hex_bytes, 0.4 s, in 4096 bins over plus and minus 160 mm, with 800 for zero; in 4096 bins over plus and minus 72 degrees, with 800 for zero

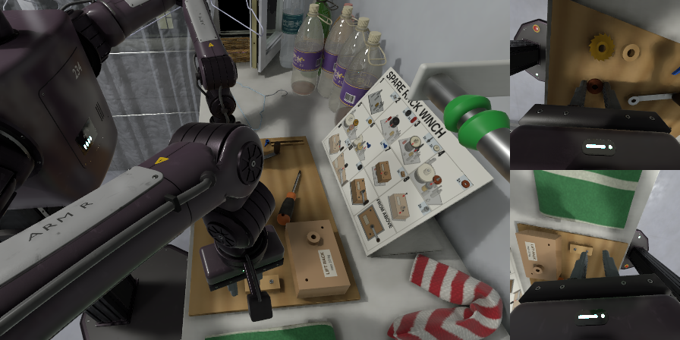R -17 472 189, 0 100 0, -93 0 -36, 28. L -86 600 620, 0 100 0, 96 0 29, 30. Base. Camera 626, 0 72 69, 100 0 0

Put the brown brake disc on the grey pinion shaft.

800800800800800800BEF7FB80078B800800800FF4800800800
